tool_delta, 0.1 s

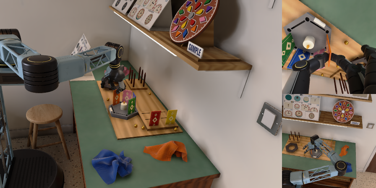R -76 617 1253, 10 96 28, -76 -11 64, 0, tips 0 -11 175, 30 95 176, 0 9 177, -30 95 176. Base. Camera 748, 5 45 89, 99 -12 0

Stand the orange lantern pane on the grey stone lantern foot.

R502498506499500500500t500532479i500500500m500452463r500500500 B500500500
